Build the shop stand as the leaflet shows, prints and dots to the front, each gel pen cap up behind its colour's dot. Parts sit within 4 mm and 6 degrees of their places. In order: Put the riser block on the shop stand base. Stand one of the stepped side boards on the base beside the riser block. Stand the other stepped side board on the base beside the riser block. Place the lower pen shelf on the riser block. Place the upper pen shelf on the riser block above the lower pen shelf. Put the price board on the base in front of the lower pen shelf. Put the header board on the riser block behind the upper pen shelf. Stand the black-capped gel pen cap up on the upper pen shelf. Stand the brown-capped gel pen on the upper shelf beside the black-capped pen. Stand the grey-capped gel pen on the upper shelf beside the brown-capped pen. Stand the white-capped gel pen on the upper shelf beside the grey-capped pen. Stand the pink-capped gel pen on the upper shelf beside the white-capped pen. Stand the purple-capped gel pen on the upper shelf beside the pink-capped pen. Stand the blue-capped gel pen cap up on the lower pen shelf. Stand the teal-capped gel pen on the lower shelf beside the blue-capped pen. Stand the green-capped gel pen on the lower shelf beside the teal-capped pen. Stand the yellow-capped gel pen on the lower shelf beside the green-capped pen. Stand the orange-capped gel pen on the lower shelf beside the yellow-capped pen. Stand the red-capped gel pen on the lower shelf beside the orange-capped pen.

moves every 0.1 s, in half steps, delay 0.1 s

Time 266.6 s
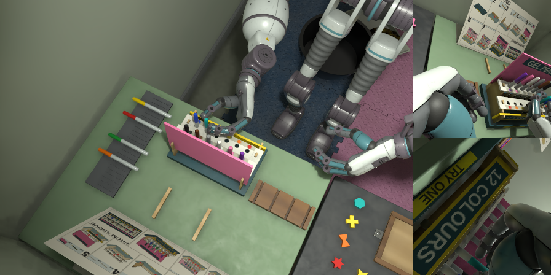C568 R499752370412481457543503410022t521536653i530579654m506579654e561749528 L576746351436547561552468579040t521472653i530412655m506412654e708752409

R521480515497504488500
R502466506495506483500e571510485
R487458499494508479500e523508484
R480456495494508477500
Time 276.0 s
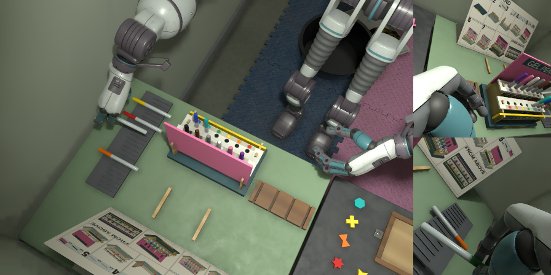C568 R426760381463593501465487407006t522544653i530571654m506571654e507738503 L576746351436547561552468579040t521472653i530412655m506412654e708752409

R551450520502484537500
R557452518502484537500
R562454517500484537500
R571458516500484537500
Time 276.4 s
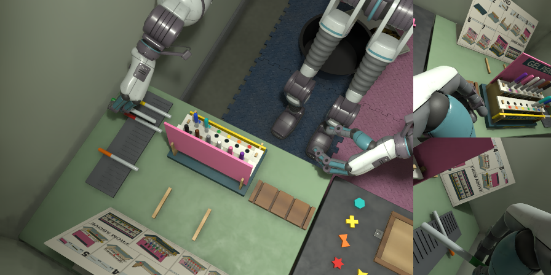C568 R437747385438578495482479404006t522544653i530571654m506571654e513738516 L576746351436547561552468579040t521472653i530412655m506412654e708752409

R582460513500484537500
R592464511500484539500
R605472505500486537500
R614478501500488533500
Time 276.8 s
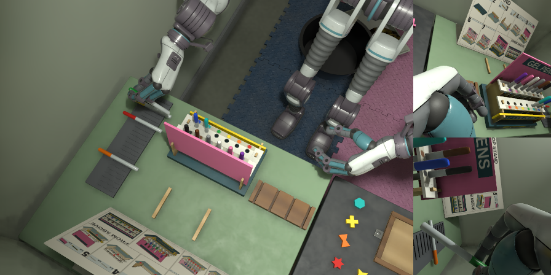C568 R452738387420559487499477403006t522544653i530571654m506571654e523739526 L576746351436547561552468579040t521472653i530412655m506412654e708752409

R616484494499488529500
R617490488499488529500
R615494480502488531500
R611492473503486534500
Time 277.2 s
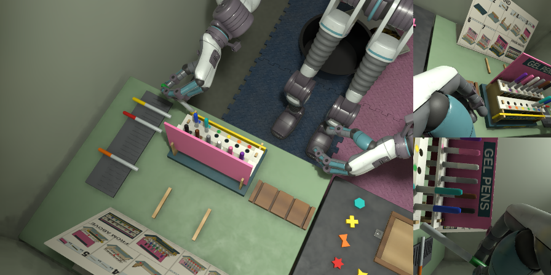C568 R475733386411541479513478403006t522544653i530571654m506571654e541744530 L576746351436547561552468579040t521472653i530412655m506412654e708752409

R596492464503484536500
R577494457505482536500
R559494451507482535500
R547494450507482535500
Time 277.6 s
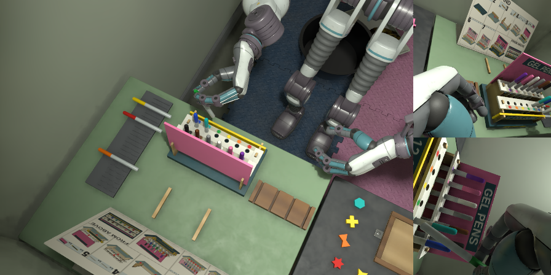C568 R495731378406519471527486405006t522544653i530571654m506571654e555748528 L576746351436547561552468579040t521472653i530412655m506412654e708752409

R537498453506482531500
R530502459505484528500
R523512469504488522500
R517522477504492514500
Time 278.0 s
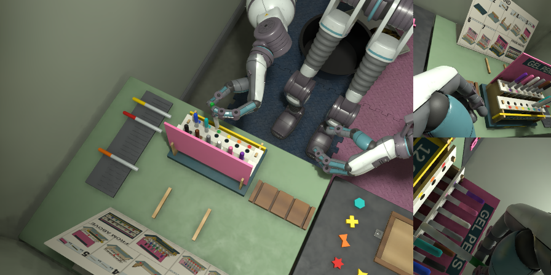C568 R502729369408501462538497408006t522544653i530571654m506571654e553749525 L576746351436547561552468579040t521472653i530412655m506412654e708752409

R509526487502494508500
R503524495
R500516500
R500506500
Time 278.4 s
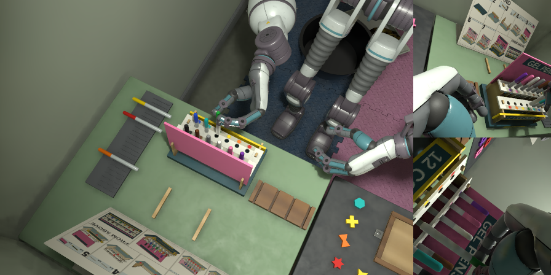C568 R505733365410494457543503410006t522544653i530571654m506571654e555750524 L576746351436547561552468579040t521472653i530412655m506412654e708752409

hold
hold
hold
R498500501497500503500
R498500501493500506500
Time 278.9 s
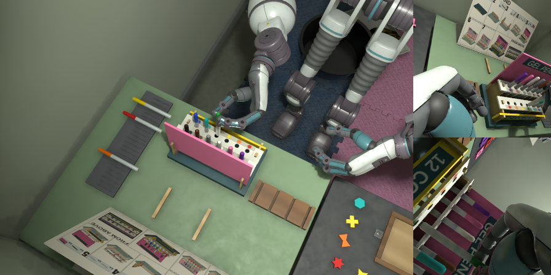C568 R505734365410494456543503410006t522544653i530571654m506571654e556750524 L576746351436547561552468579040t521472653i530412655m506412654e708752409

R498502501491502506500
R500502500491502506500
R500502500493500506500
R500504500493500506500
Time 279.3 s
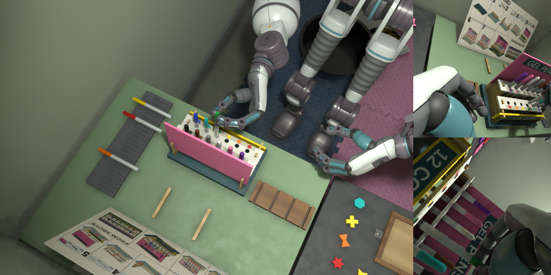C568 R505734365410488458543500410006t522544653i530571654m506571654e567752522 L576746351436547561552468579040t521472653i530412655m506412654e708752409

R496504501493500506500
R498506501
R500506500
R500508500
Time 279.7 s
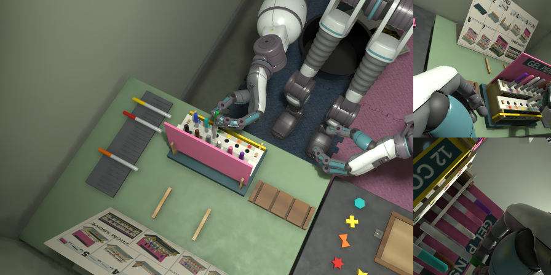C568 R505735365411483458543498410006t522544653i530571654m506571654e579754519 L576746351436547561552468579040t521472653i530412655m506412654e708752409

R498510501
R500510500
R500508500
R502506499
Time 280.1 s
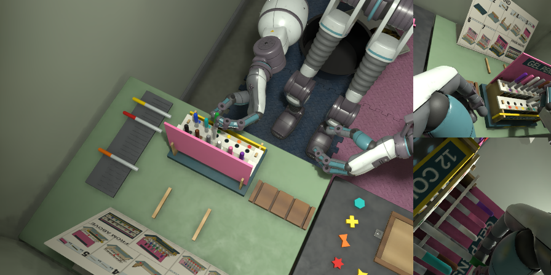C568 R505736365411483458543498410006t522544653i530571654m506571654e582754518 L576746351436547561552468579040t521472653i530412655m506412654e708752409

R500506500
hold
hold
R500500500
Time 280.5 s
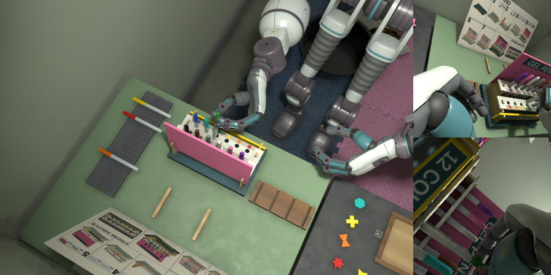C568 R505737365411483458543498410006t521544653i530571654m506571654e584754518 L576746351436547561552468579040t521472653i530412655m506412654e708752409

R500496500
R499492498
R499490498
R500490500
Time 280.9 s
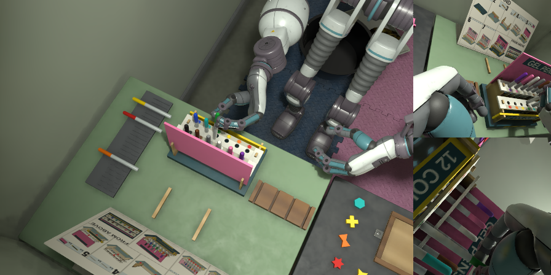C568 R505737365411483458543498410006t521544653i530571654m506571654e582754518 L576746351436547561552468579040t521472653i530412655m506412654e708752409

R500492500
R500494500
hold
hold
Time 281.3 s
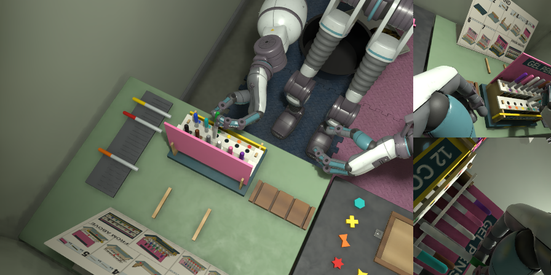C568 R505735365411483458543498410006t521544653i530571654m506571654e579754519 L576746351436547561552468579040t521472653i530412655m506412654e708752409

R500498500503500497500
R500500500507500494500e417492522
R500500500511500493500
R500502500511500493500
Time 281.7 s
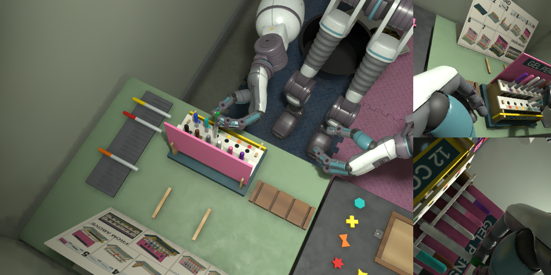C568 R505734365411486458543499410006t521544653i530571654m506571654e571753521 L576746351436547561552468579040t521472653i530412655m506412654e708752409

R500500500509500495500
R502504499507500496500
R502506499
R500508500
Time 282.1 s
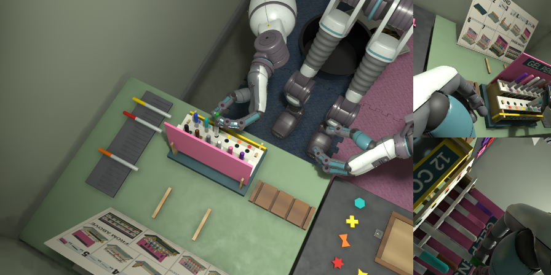C568 R505735365410492457543503410006t521544653i530571654m506571654e557751524 L576746351436547561552468579040t521472653i530412655m506412654e707752409

R500510500
R500510500
R500510500
R500508500
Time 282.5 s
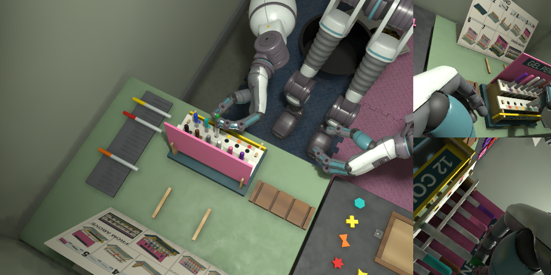C568 R505737365410492457543503410006t521544653i530571654m506571654e558751524 L576746351436547561552468579040t521472653i530412655m506412654e708752409

hold
hold
hold
R498512501
R498526501
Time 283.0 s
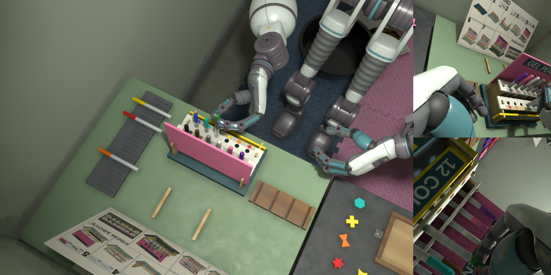C568 R505738365410492457543503410006t521544653i530571654m506571654e559751524 L576746351436547561552468579040t521472653i530412655m506412654e708752409

R500538500
R502542499
R500544500
R500540500
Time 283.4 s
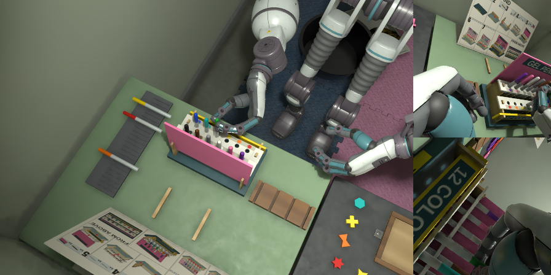C568 R505743365410492457543503410006t521544653i530571654m506571654e567752523 L576746351436547561552468579040t521472653i530412655m506412654e708752409

R500530500
R500522500
R500514500
hold
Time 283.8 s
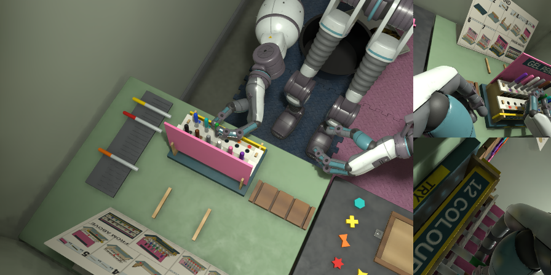C568 R505751365410492457543503410006t521544653i530571654m506571654e576753521 L576746351436547561552468579040t521472653i530412655m506412654e708752409

hold
hold
Rt502511497i500492498m500496499
R500498500498500499500t500501500i500499500m500499500
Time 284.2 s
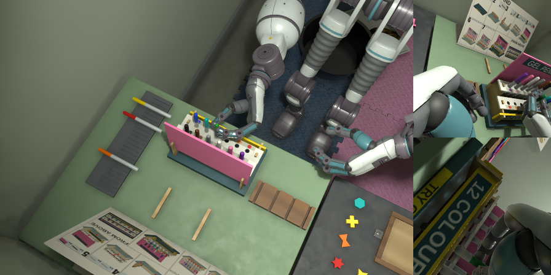C568 R505752365410492457543503410006t521544653i530571654m506571654e577753520 L576746351436547561552468579040t521472653i530412655m506412654e708752409

Rt500499500i500501500m500501500
R500500500500500500500
Rt500500499i500501499m500501499
Rt500500499m500501499
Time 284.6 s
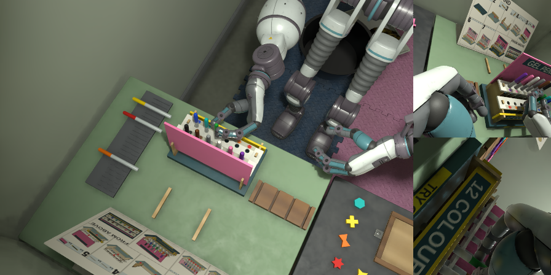C568 R505752365410493457543503410010t521542653i530572655m505572655e578753520 L576746351436547561552468579040t521472653i530412655m506412654e708752409

Rt500496500i500505500m500506500
Rt500494500i500507500m500506500
Rt500495501i500505501
R502500501t500498500m500502500
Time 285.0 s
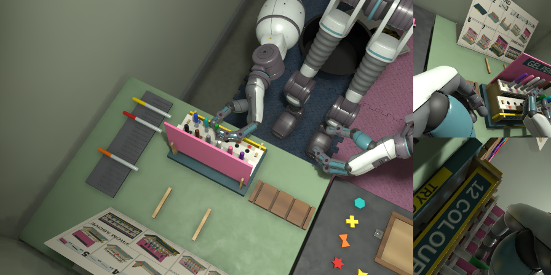C568 R505752365410492457543503410018t521539653i530577654m505577654e578753520 L576746351436547561552468579040t521472653i530412655m506412654e708752409

R510498506
R522496511
R533490516
R536486517499502498500
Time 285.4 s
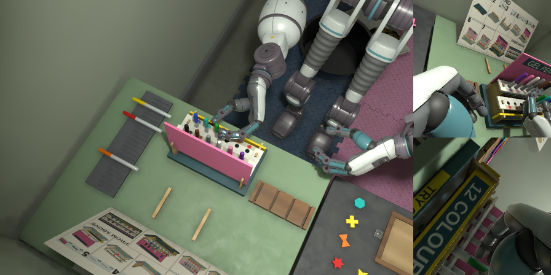C568 R507752366410493457543503410022t521537653i530579655m505579654e580753521 L576746351436547561552468579040t521472653i530412655m506412654e708752409

R521476509501508496500t500500501
R499464496502514491500
R477450483503520487500
R465440476502524485500
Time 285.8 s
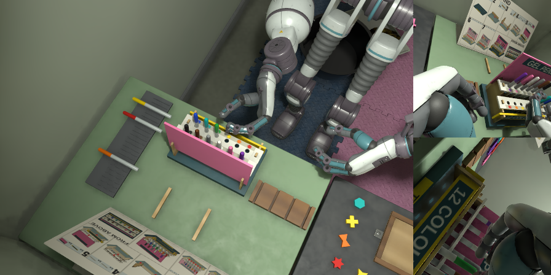C568 R511747368408495461539502408022t521536653i530579655m505579654e580752523 L576746351436547561552468579040t521472653i530412655m506412654e708752409

R457426470504528482500e444530414
R454418467503532479500e430530392
R450410466505534478500e414526372
R446412467505534478500e418520356
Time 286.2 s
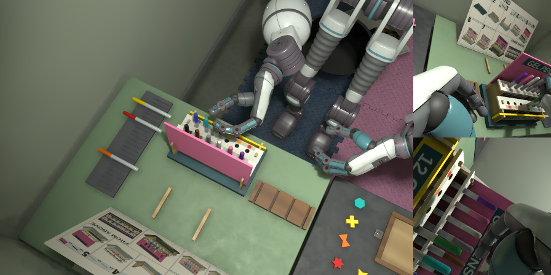C568 R503733363402507479521500402022t521537654i530579655m505579654e567758508 L576746351436547561552468579040t521472653i530412655m506412654e707752409

R446414467504534476500e410508348
R448418468501532473500e395492346
R447420473499532471500e391476353
R445430479498528469500e418472364
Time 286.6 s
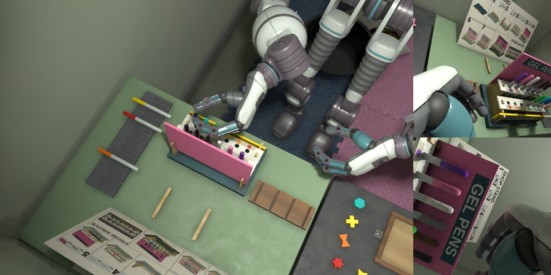C568 R492716358403523502498501400022t521537654i530579655m505579654e548759479 L576746351436547561552468579040t521472653i530412655m506412654e707752409

R447438489493524467500e432466386
R453452496489520466500e447468409
R456464506486516464500e441468441
R459476511484512465500e459476463
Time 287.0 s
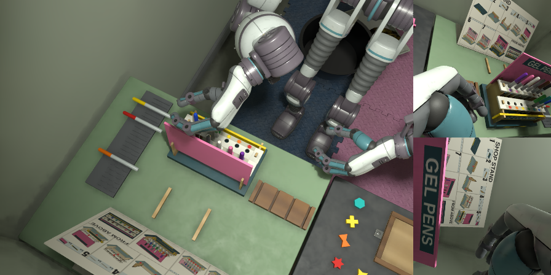C568 R482705356412544517481499402022t521537654i530579655m505579654e532753456 L576746351436547561552468579040t521472653i530412655m506412654e708752409

R462488520481508466500e485490481
R469500525479506466500e507502496
R475510529477502467500e503506520
R477514531473500468500e493504543
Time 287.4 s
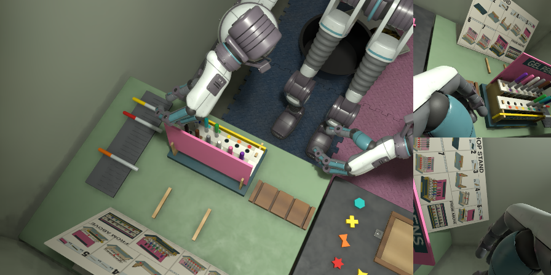C568 R475704360426566515473492404022t521537654i530579655m505579654e528750452 L576746351436547561552468579040t521472653i530412655m506412654e708752409

R479526537473498468500e505512557
R479530539473498470500
R481532538473496470500
R483540538473496470500
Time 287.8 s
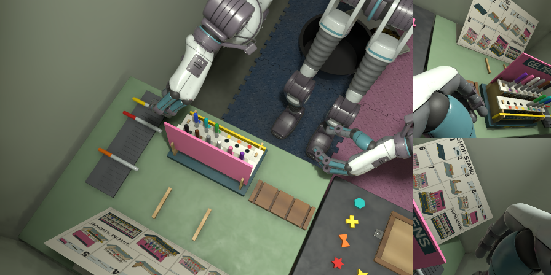C568 R471708366443582500471480406022t521537654i530579655m505579654e529752461 L576746351436547561552468579040t521472653i530412655m506412654e708752409

R482544540473498470500e525516578
R482552540473498470500e520512590
R480560542473498470500e536512581
R480570541473498470500
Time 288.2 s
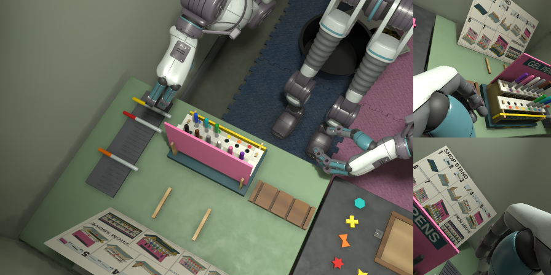C568 R469718373461591483468469410022t521537654i530579655m505579654e535756475 L576746351436547561552468579040t521472653i530412655m506412654e708752409

R484584540476500471500
R485600535481500474500e547502593
R487610530487502481500e541498593
R488612524491502490500e545498569
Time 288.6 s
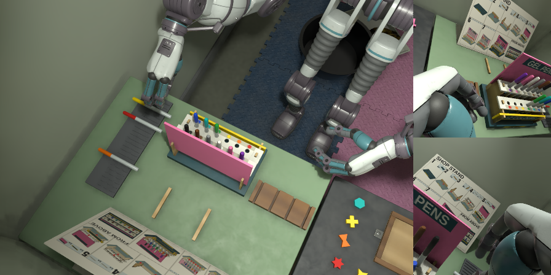C568 R466735380481592467462462416022t521537654i530579655m505579654e547758490 L576746351436547561552468579040t521472653i530412655m506412654e708752409

R494610516494502491500
R498596509495502491500
R503580503497504488500e520498530
R506566500496504486500e501492535
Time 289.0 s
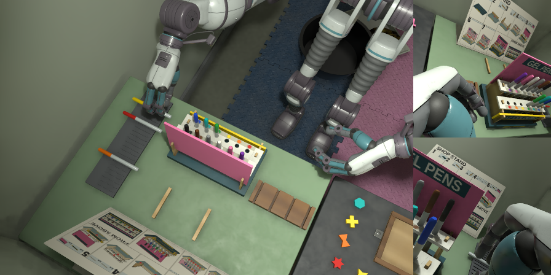C568 R465756384487592463457461418022t521537654i530579655m505579654e555758500 L576746351436547561552468579040t521472653i530412655m506412654e708752409

R506556498495504483500e500494523
R507548496495504481500e507500504
R509542495497504480500
R509530495498504484500
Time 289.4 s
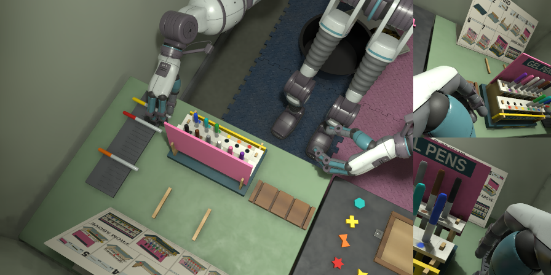C568 R467768383497592460451464421022t521537654i530579655m505579654e556757504 L576746351436547561552468579040t521472653i530412655m506412654e708752409

R503514497
hold
hold
hold
